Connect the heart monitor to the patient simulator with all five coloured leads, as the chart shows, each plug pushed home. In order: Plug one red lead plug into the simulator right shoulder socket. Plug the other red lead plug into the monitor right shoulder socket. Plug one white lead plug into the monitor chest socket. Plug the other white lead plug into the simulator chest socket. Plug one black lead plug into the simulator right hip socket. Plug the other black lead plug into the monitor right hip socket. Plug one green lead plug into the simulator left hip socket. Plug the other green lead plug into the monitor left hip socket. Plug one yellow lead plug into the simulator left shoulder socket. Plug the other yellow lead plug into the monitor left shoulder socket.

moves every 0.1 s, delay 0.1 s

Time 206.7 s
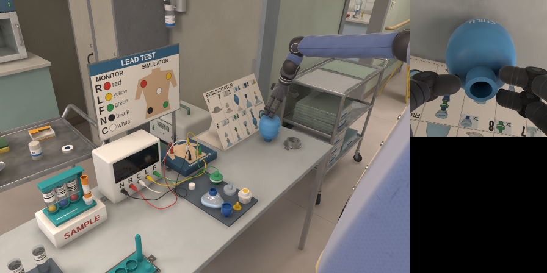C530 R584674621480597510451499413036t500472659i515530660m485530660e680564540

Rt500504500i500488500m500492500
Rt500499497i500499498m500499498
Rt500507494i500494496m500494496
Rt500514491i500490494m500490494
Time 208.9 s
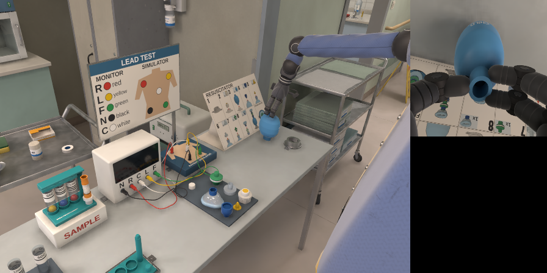C530 R584674620480597510451499413016t500480657i515520660m485518659e680564540

R501487499t500515493i500484492m500489496
hold
R500495498
hold
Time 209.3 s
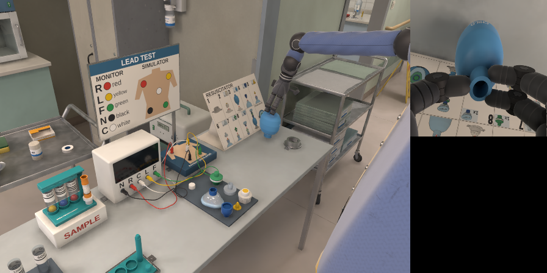C530 R585670620480597511451499413015t500481658i515519660m485518659e681563540

hold
R499490496
R497480493
R495470489
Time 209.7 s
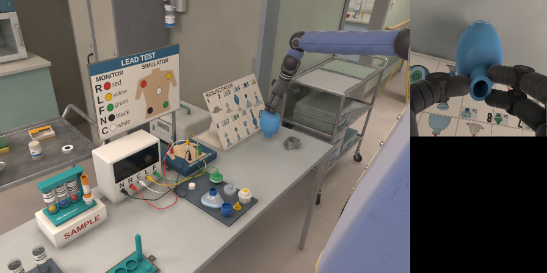C530 R584668620480597510451499413015t500481658i515519660m485517659e681562540

R492466484
R486466477
R479471469500501500500
R473482464e494495502
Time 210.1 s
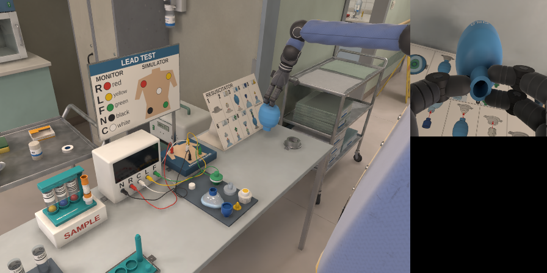C530 R579655612480597511450500413014t500481658i515519660m485517659e684559539

R470491461499502499500
R468496460
R469498460499501500500t500513493i500485491
R470498460499502500500
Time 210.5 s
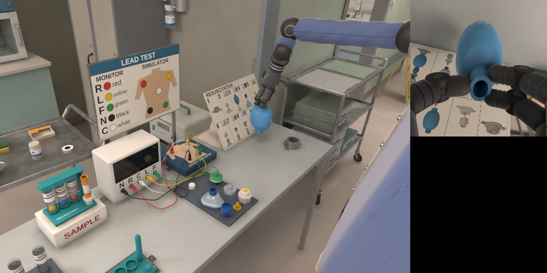C530 R564652594481597512448500415014t500481658i515519660m485517659e679558540

R470498460e483503504
R469498460500501500500e480500505
R469498460500502501500
R469498459
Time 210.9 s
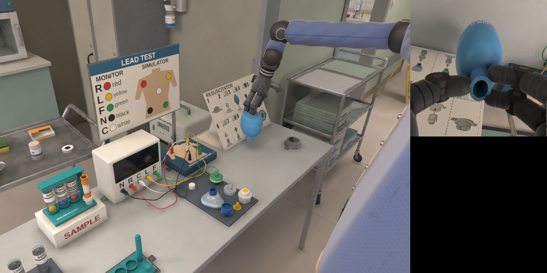C530 R551652578481597512445500416014t500481658i515519660m485517659e671558543

R469497460499501500500e475492505
R469498460499502500500
R469497460e471487505
R470499460499501500500
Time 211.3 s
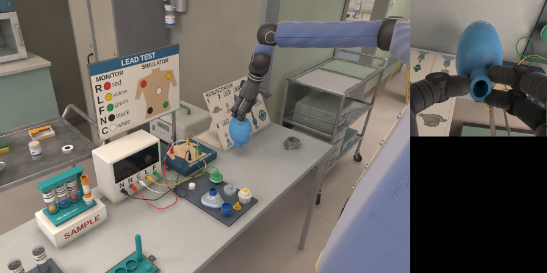C530 R539652563481597512443499418014t500481658i515519660m485517659e663556544

R470496460500501500500
R470498459500502500500
R469498460
R469498460499501500500
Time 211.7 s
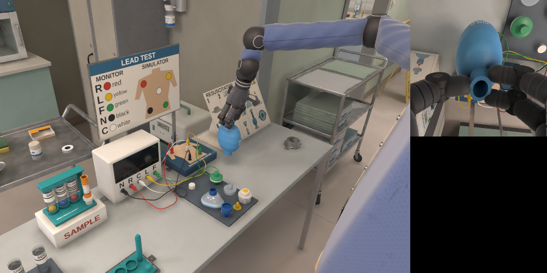C530 R525652547481597513441500419014t500481658i515519660m485517659e649554546

R470498460499502500500
R470497460500502500500
R469498460500502500500
R470501460
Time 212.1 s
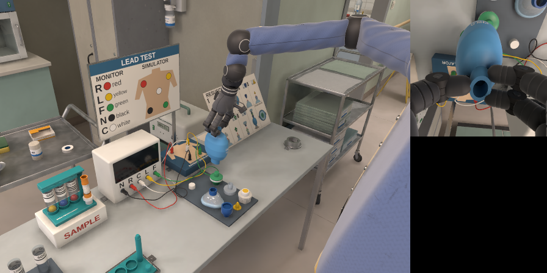C530 R511651530482597513439499420014t500481658i515519660m485517659e632556546

R472506463500501500500
R479515472
R487524482500501500500
R494524491
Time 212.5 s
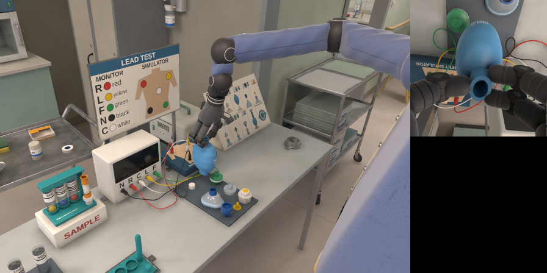C530 R500659517483598513438500422014t500481658i515519660m485517659e614561544

R498518496
R500509498
Re490446499
Rt500512494i500484490m500490496
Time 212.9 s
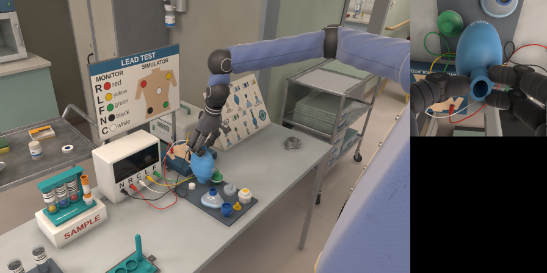C530 R499665516482598513438499422014t500481658i515519660m485517659e611559544

hold
hold
hold
hold
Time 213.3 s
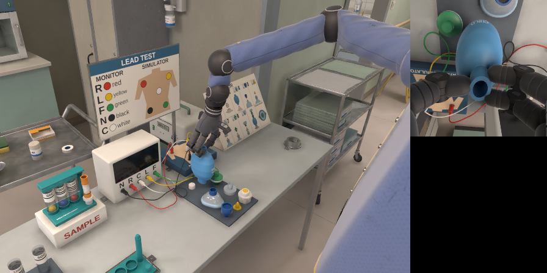C530 R499664516482598513438499422014t500481658i515519660m485517660e610549543

hold
hold
R499498498
hold
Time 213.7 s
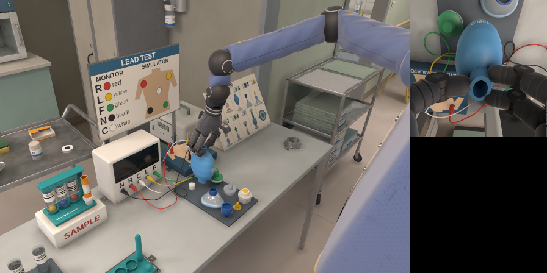C530 R499664516482598513438499422014t500481658i515519660m485517660e610550543

hold
R501499499
R501501498
R500503498
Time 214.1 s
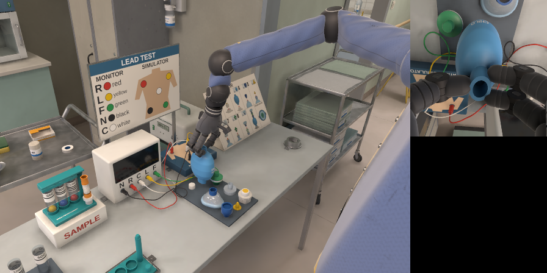C530 R499664516482598513438499422014t500481658i515519660m485517660e610550543

R500503498
R500503499
R500503499
R500504499
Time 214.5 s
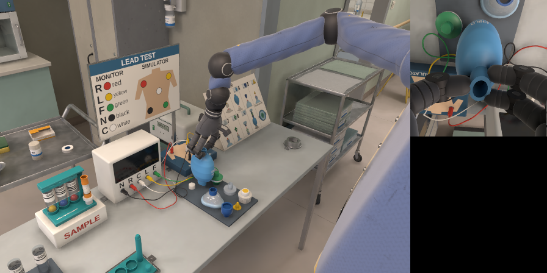C530 R499667516482598513438499422014t500481658i515519660m485517660e610551543

R500504498
R500504498
R500503498
R500503498
